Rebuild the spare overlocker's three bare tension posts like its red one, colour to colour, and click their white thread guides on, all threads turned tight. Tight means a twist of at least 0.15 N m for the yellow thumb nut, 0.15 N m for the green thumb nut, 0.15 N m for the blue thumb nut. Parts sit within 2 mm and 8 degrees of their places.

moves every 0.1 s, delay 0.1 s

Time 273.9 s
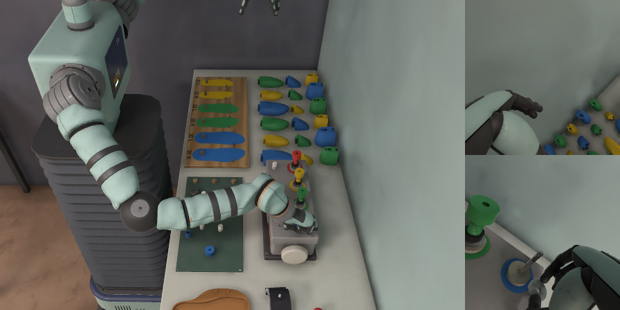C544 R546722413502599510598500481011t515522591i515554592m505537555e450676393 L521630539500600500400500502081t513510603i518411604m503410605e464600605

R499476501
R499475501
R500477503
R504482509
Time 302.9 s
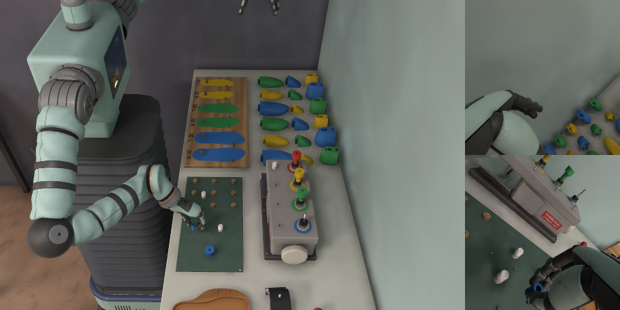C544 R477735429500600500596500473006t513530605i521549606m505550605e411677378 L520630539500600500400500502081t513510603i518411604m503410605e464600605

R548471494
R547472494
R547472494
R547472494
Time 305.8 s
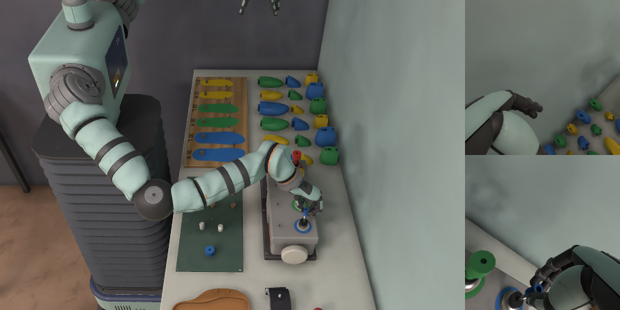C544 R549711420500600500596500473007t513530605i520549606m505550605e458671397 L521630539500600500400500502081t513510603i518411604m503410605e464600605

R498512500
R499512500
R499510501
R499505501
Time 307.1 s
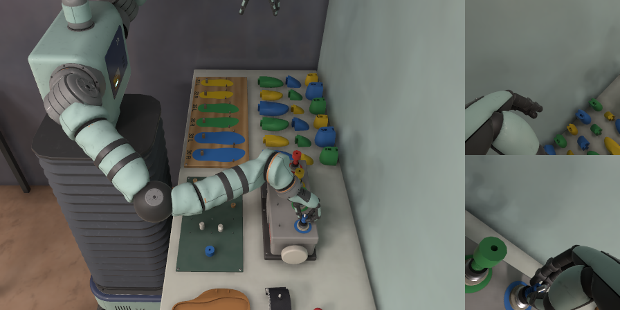C544 R549717420500600500596500473007t513530605i520549606m505550605e457673398 L521630539500600500400500502081t513510603i518411604m503410605e464600605

R498499500i500501500m500501500
Rt500499500i500502500m500502500
Rt500498500i500503500m500503500
R499497501t500497500i500503500m500504500
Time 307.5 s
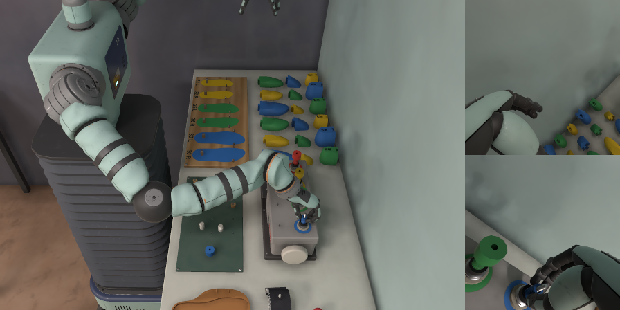C544 R549717420500600500596500473011t512528605i520551606m505552605e457674398 L521630539500600500400500502081t513510603i518411604m503410605e464600605

R499495501t500492500i499508500m500509500
R499492501t500487500i500513500m500513500
R499485500t500488500i500512500
R497479500
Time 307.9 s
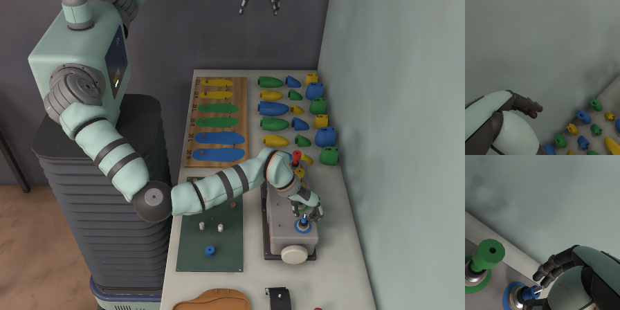C544 R549714420500600500596500473033t512517605i520563606m505564605e457672397 L521630539500600500400500502081t513510603i518411604m503410605e464600605

R484477500
R469479498499499500500
R459493497
R454509496500499501500
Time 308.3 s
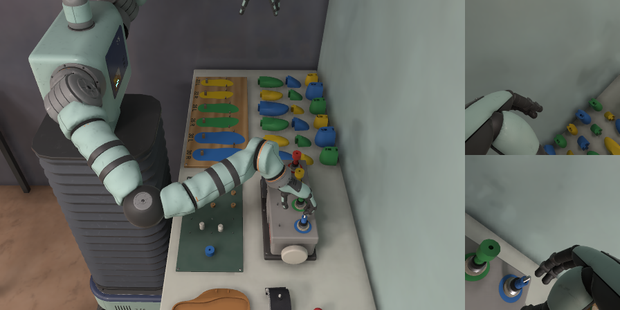C544 R538707419501600499596499474039t512514605i520566606m505566605e450670389 L521630539500600500400500502081t513510603i518411604m503410605e464600605

R452518496501498501500e464501478
R453521497e464500480
R454522497500498501500
R454522497500498501500
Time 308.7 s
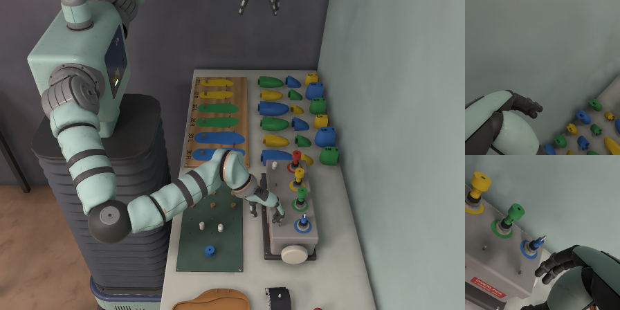C544 R518716418500600499597500476040t512513605i520566606m505566605e433671380 L521630538500600500400500502081t513510603i518411604m503410605e464600605

R454522497500498500500
R454522497500498500500
R455524498500498501500
R458528498500498501500
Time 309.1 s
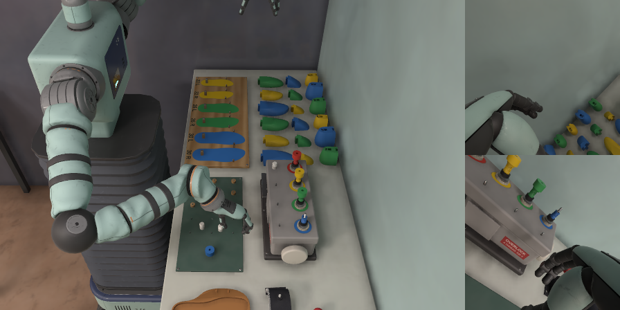C544 R498727416500600499598500479040t512513605i520566606m505566605e417670376 L521630539500600500400500502081t513510603i518411604m503410605e464600605

R464533498
R472535498500499500500
R482531499
R491523500
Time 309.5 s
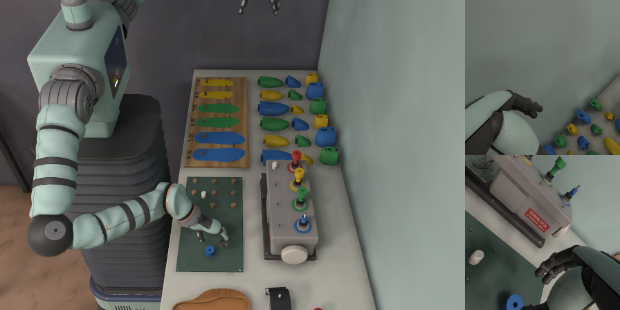C544 R485742415500600500598500481040t512513605i520566606m505566605e406675377 L521630539500600500400500502081t513510603i518411604m503410605e464600605

R497512500
hold
hold
R499498501
R499500501t501504500i500496500m501497500
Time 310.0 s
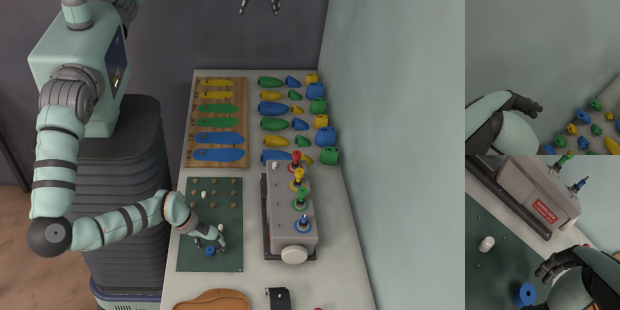C544 R485745415500600500598500481040t512513605i520566606m505566605e405677378 L521630539500600500400500502081t513510603i518411604m503410605e464600605

R499508501t501506500i500494500m501495500
R499515501t501506500i500494500
R499510501t500505500i500493500m500495500
Rt500505500i500493500m500495500
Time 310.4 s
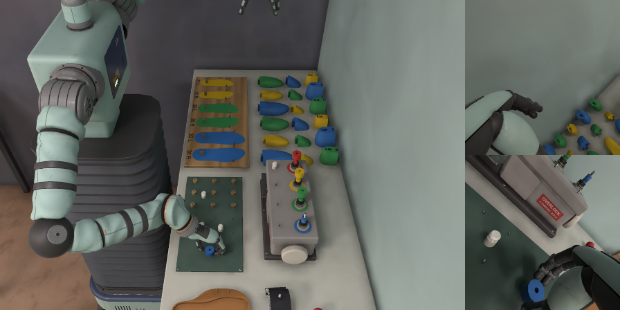C544 R485750415500600499598500481028t513519605i520559606m506561605e405680379 L521630539500600500400500502081t513510603i518411604m503410605e464600605

Rt500505500i500493500m500495500
Rt500505500i500493500m500495500
Rt500500499i499498499m500495500
R499497501i499499499m500495500
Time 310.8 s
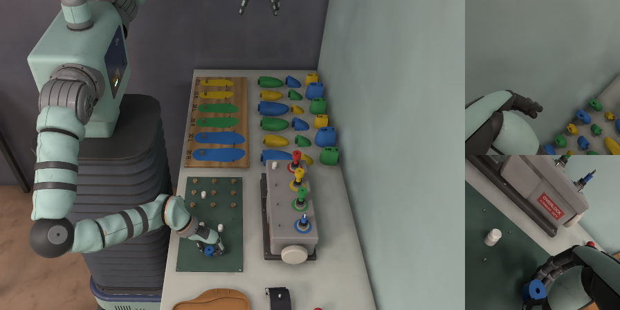C544 R485750415500600500598500481021t512521605i521554606m506555605e405680379 L521630539500600500400500502081t513510603i518411604m503410605e464600605

R499487501t501507498i499494498m500499499
R502475501500499500500t501514497i499492498m499498498e506483491
R513465501500494500500t501517496i499491498m499497498
R525460502500489501500
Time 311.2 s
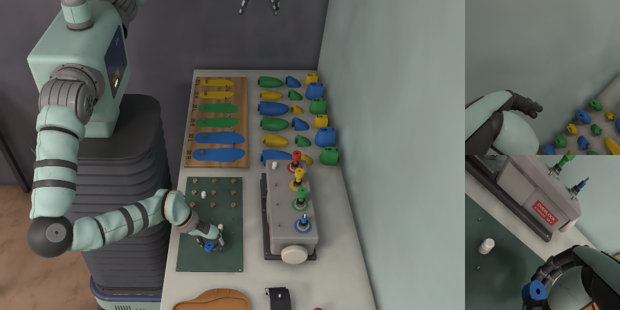C544 R487741416500600500599500485019t512522604i521553606m505555605e408673376 L521630539500600500400500502081t513510603i518411604m503410605e464600605

R535461503500484501500m500495498
R541464503500481500500i498490497m500494498
R543465504500479500500t502515496
R543466504500478500500t502516496
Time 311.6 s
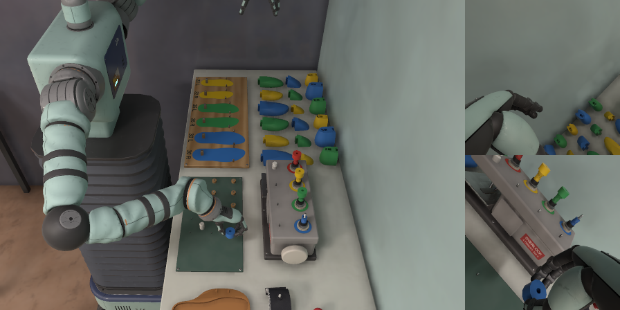C544 R505725417499600499599501512019t512522604i521553606m505555605e423661374 L521630538500600500400500502081t513510603i518411604m503410605e464600605

R542467503501477500500
R543468503501476499500
R545470504500476499500
R547474505500477500500
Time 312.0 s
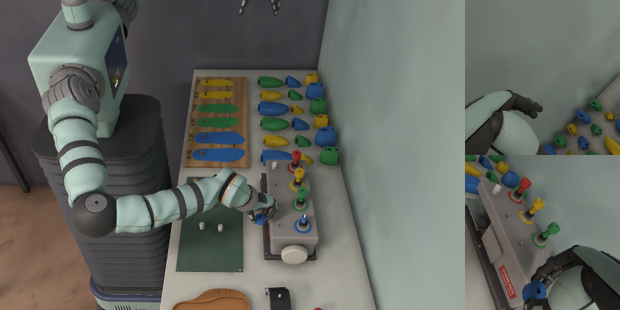C544 R525712418499600500589501546019t512523605i521553606m505555605e439656378 L521630538500600500400500502081t513510603i518411604m503410605e464600605

R549481505500478500500
R549487505500480499500
R540494504500483499500
R527499504499487499500
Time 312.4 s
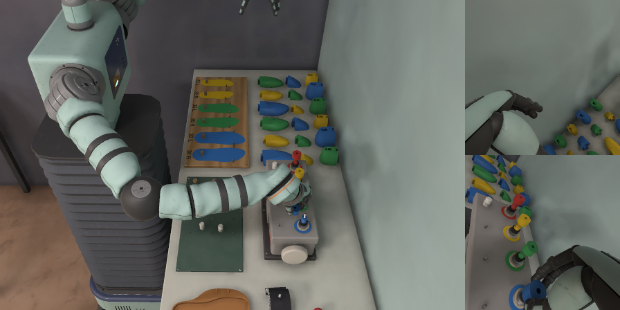C544 R546706419499600501570500571019t512523605i521553606m505555605e459659392 L521630539500600500400500502081t513510603i518411604m503410605e464600605

R512500503499493499500
hold
R498498499
hold
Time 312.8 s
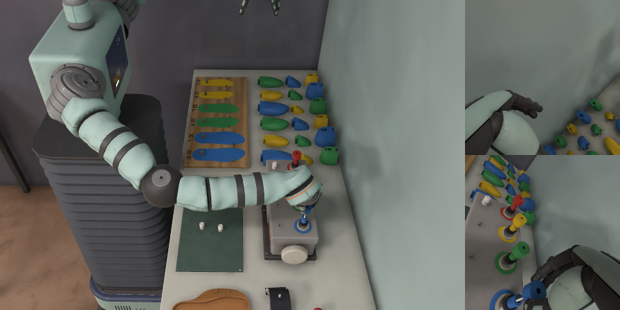C544 R550707420500600500566500575019t512523605i521553606m505555605e464660397 L521630539500600500400500502081t513510603i518411604m503410605e464600605

hold
hold
hold
R499499502
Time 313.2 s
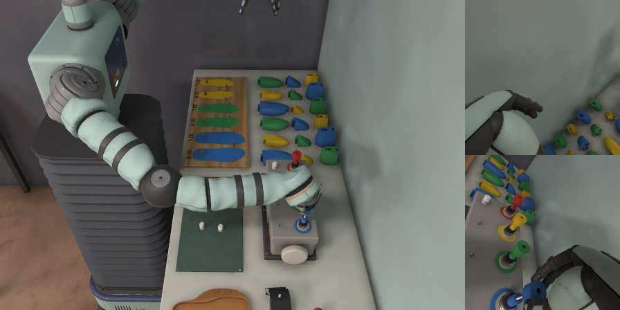C544 R550707420500600500566500575019t512523605i521553606m505555605e464660397 L521630539500600500400500502081t513510603i518411604m503410605e464600605

hold
R498499501500499500500
hold
hold
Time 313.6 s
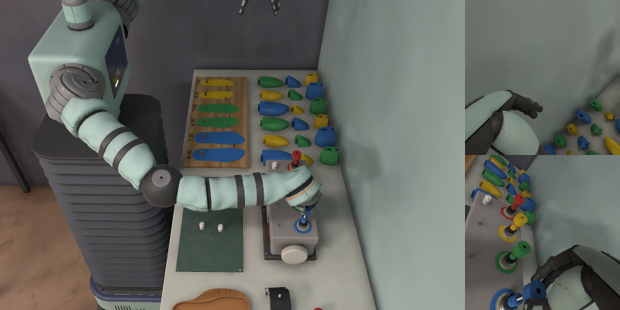C544 R550707420500600500565500576019t512523605i521553606m505555605e464660397 L521630539500600500400500502081t513510603i518411604m503410605e464600605

R499498501
R499499501
R499502502
R498503502
R498503501
R499503500
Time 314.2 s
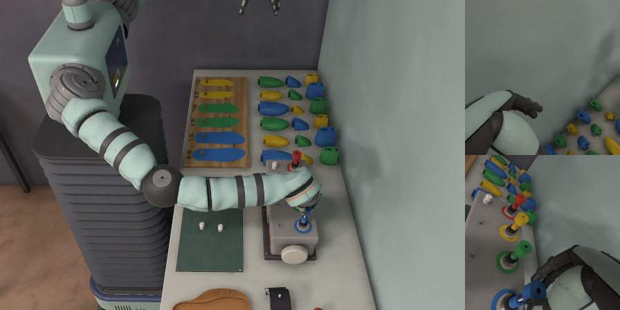C544 R550709420500600500565500576019t512523605i521553606m505555605e464661398 L521630539500600500400500502081t513510603i518411604m503410605e464600605

R499504500
R499504500
R499503501
R498502501
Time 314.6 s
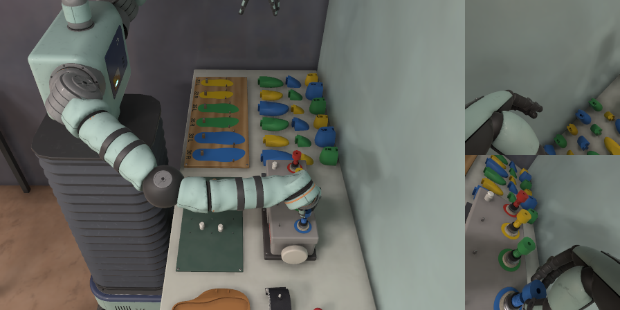C544 R550711420500600500565500576019t512522605i521553606m505555605e464662399 L521630539500600500400500502081t513510603i518411604m503410605e464600605

hold
hold
R499499501500506500500t502512497i499493498m500496498
R499499501500512500500t501504499i500498499m500499499
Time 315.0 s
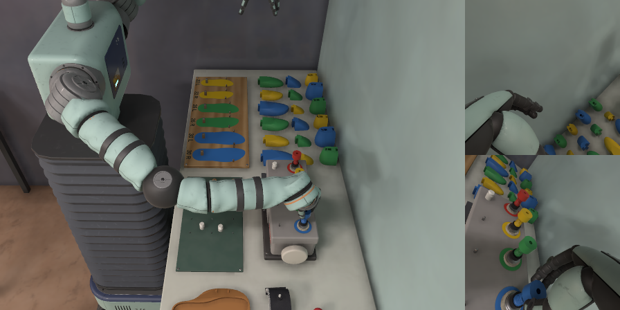C544 R550711420500600500566500575019t512522605i521553606m505554605e463662398 L521630539500600500400500502081t513510603i518411604m503410605e464600605

R499499501500514500500t500499500i500501500m500501500
R499499501500513500500i500502500m500501500
R499499501500510500500t501499500i499502500m500502500
R499499501500508500500t501498500i500503500m500503500
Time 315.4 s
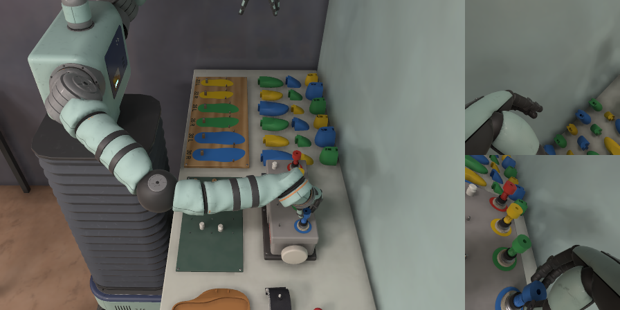C544 R550712420500600500580500561022t511520605i521554606m505556605e461662395 L521630539500600500400500502081t513510603i518411604m503410605e464600605

R498498500t501495500i500507500m500506501
Rt501489500i500512500m500511501
R501498502t501486499i499516499m500515500
R504498504t501484500i499517500m500518500
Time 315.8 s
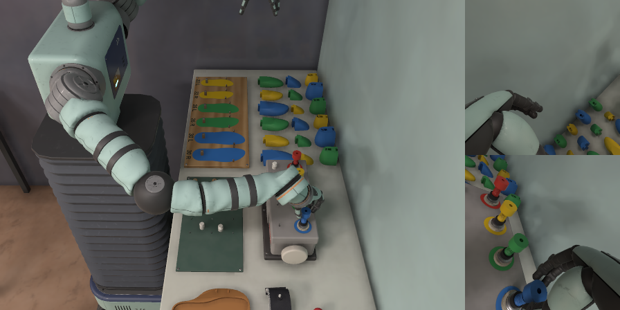C544 R550712420499600500583501556038t512513605i521563606m505564605e461661394 L521630539500600500400500502081t513510603i518411604m503410605e464600605

R506498505t500490500m500512500
R507498508i500507500
R507498513
R507498517
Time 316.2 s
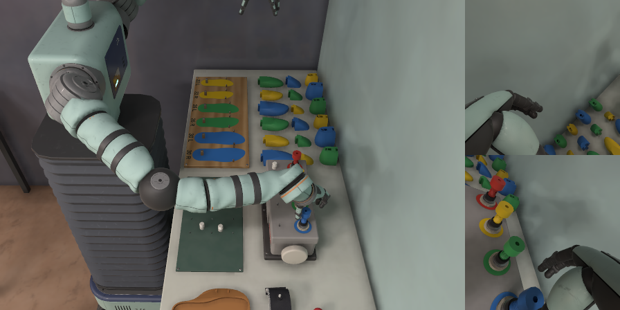C544 R553712423499600500583501556065t512501605i520578606m505578605e464662398 L521630539500600500400500502081t513510603i518411604m503410605e464600605

R508498516t501501500
R510498513
R512498508t499509501
R514498503t496510501
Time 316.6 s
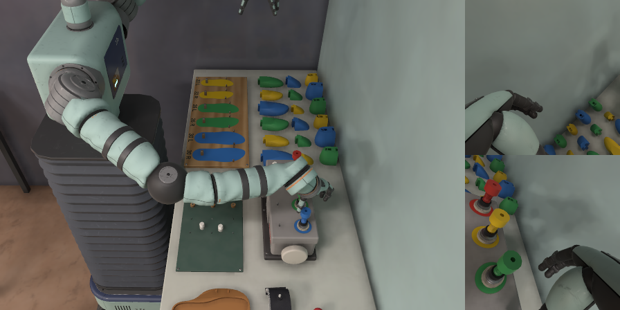C544 R557712428499600500583500556071t517494604i520578606m505578605e468662404 L520630538500600500400500502081t513510603i518411604m503410605e464600605

R512499496t493509501
R508499490t491508500
R501499486t492504500
R494498486t499498500
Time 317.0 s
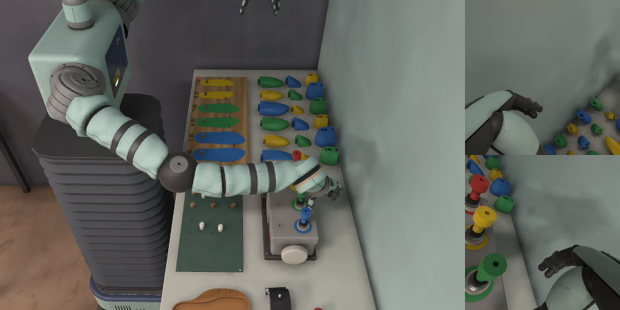C544 R562712427499600500583501556061t512505605i520578606m505578605e471661408 L521630539500600500400500502081t513510603i518411604m503410605e464600605

R488498490t501496500
R485498494t503493500
R485498500t505491500
R485499506t507490500
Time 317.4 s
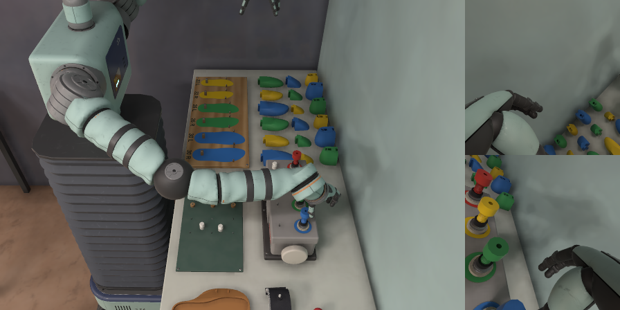C544 R558712422500600500582501557060t507505605i520578606m505578605e467662401 L521630538500600500400500502081t513510603i518411604m503410605e464600605

R489498512t510493500
R495498515500501500500t510498500
R503498516t508502500
R509498514t505504500
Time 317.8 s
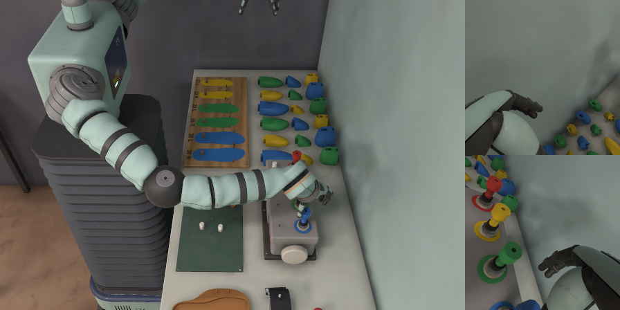C544 R555712426500600500583500556072t515494604i520578606m505578605e466662401 L520630538500600500400500502081t513510603i518411604m503410605e464600605

R512499507t501505500
R513499502t498506501
R510498496t495505501
R506498490t493504501
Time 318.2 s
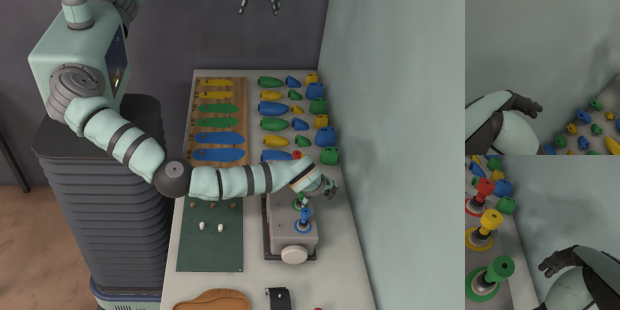C544 R560712429499600500583501556066t520499604i520578606m505578605e471661407 L521630539500600500400500502081t513510603i518411604m503410605e464600605

R500499487t492502500
R494499487t492499500
R488500488t493496499
R484500491t495492499
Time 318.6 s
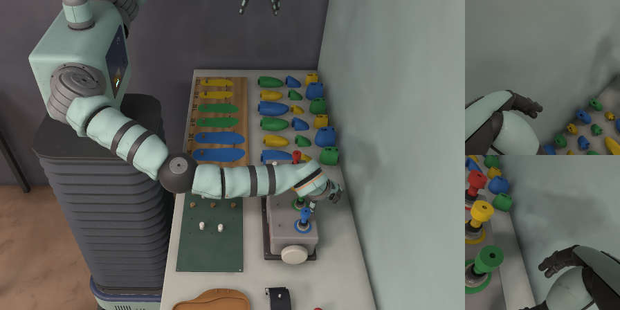C544 R561712424500600500583501556056t512510605i520578606m505578605e470661405 L521630539500600500400500502081t513510603i518411604m503410605e464600605

R483500497t499487499
R484499504t503486499
R488498511t508489499
R494498515t510493500
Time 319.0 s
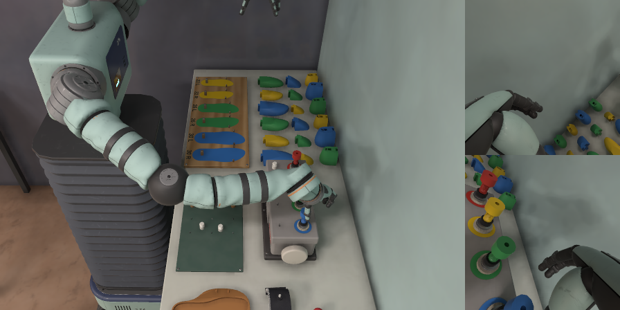C544 R555712423500600500583501556067t505498603i520578606m505578605e465662400 L521630538500600500400500502081t513510603i518411604m503410605e464599605

R502498516t509498500
R509498514t508501501
R513499509t505505501
R513499503t500507501
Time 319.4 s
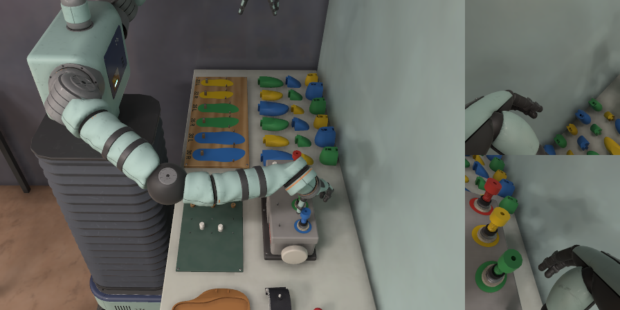C544 R557712428500600500583501556074t518492603i520578606m505578605e468662404 L520630539500600500400500502081t513510603i518411604m503410605e464600605

R511499496t496508501
R507499491t493507501
R500499487t491505501
R494499486t490502500
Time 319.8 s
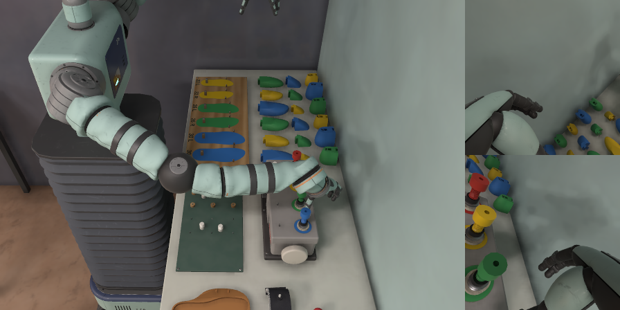C544 R562712427499600500583501556063t519503605i520578606m505578605e471661408 L521630539500600500400500502081t513510603i518411604m503410605e464600605

R488500487t491498499
R485500490t493492499
R483500496t497487499
R484500502t502484499e490500487
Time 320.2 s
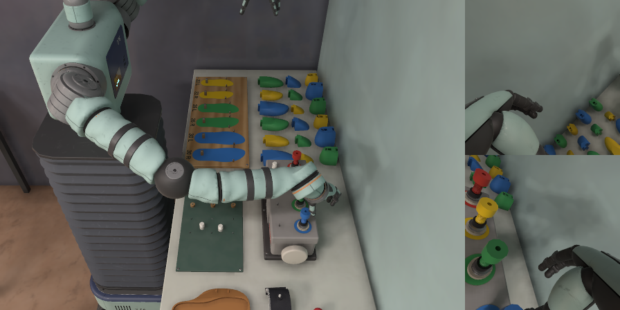C544 R558712423499600499583501556055t506510604i520578606m505578605e467662402 L521630539500600500400500502081t513510603i518411604m503410605e464600605

R489499504t506486499
R494498504t509491500
Rt508496500
Rt504503501
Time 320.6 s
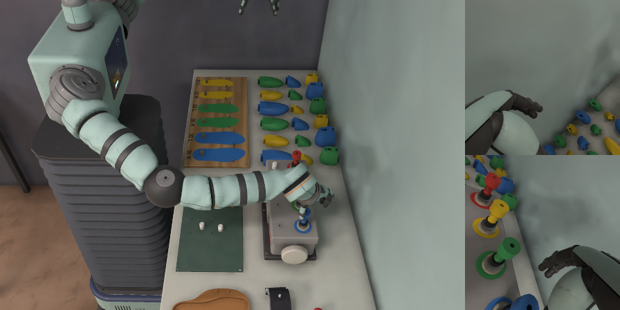C544 R555712423500600500583500556071t510495603i520578606m505578605e465662399 L520630538500600500400500502081t513510603i518411604m503410605e464600605

Rt501505501
Rt500506501
Rt500506501
R499498500t499507501
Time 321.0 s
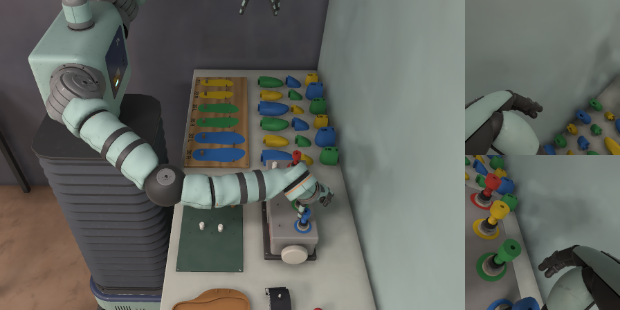C544 R555712423499600500583501556069t513496604i520578606m505578605e465662399 L521630539500600500400500502081t513510603i518411604m503410605e464600605

Rt499507501
Rt499507501
hold
Rt499507501
R499498504t499508501
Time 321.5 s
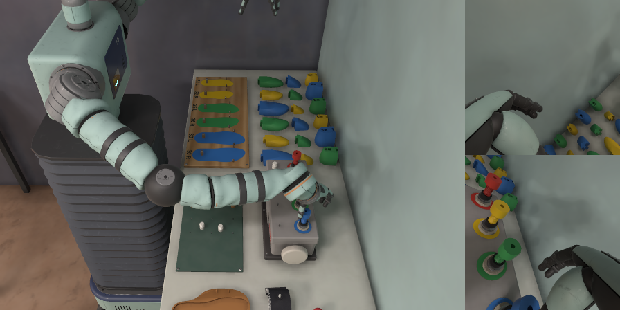C544 R555712423499600500583501556068t513498604i520578606m505578605e465662400 L521630539500600500400500502081t513510603i518411604m503410605e464600605

R499498510t498509501
R501498514
R506498515t501511501
R511498512t500513501
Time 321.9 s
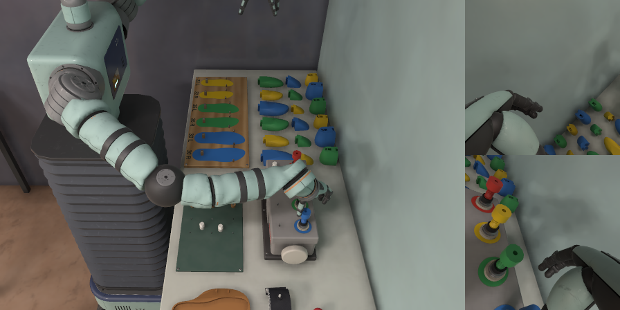C544 R555712427500600500583500556071t515495604i520578606m505578605e466662401 L520630538500600500400500502081t513510603i518411604m503410605e464600605

R515498506t497515501
R514499499t494512500
R509500492t494506500
R503498489t499495500
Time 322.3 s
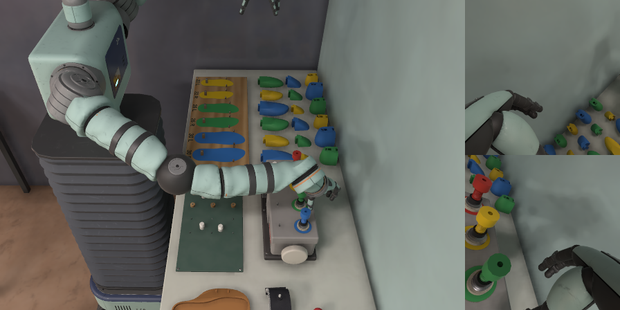C544 R562713427499600500583501556056t512510605i520578606m505578605e471661408 L521630539500600500400500502081t513510603i518411604m503410605e464600605

R496497487t501492500
R490498488t501492500
R487499492t501493500
R485499497t503491499
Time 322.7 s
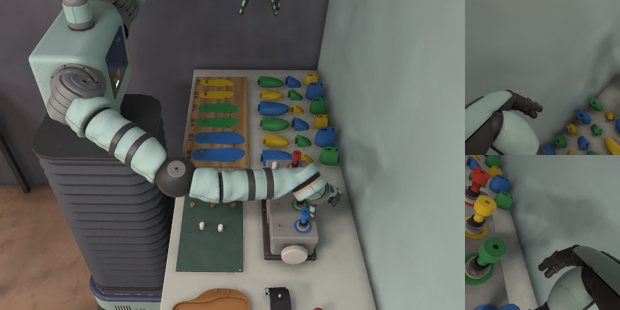C544 R559712422500600500583500556059t509507605i520578606m505578605e469662404 L521630539500600500400500502081t513510603i518411604m503410605e464600605

R485499502t505490499
R487498508t508492499
R491498514t509495500
R498498516t508499500
